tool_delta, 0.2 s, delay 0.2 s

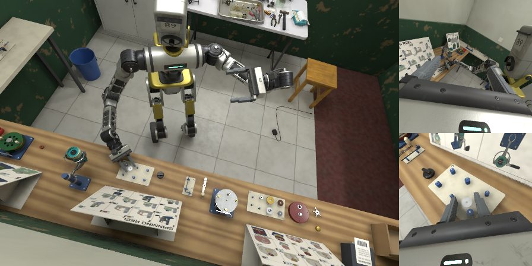R -266 1138 327, 50 59 -63, -78 0 -62, 39. L 191 615 512, -98 15 -10, -13 -19 97, 110. Base. Camera 1161, 10 89 44, 99 -11 0

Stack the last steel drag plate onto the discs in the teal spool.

R498500501500500500482 L500500500 B500500500
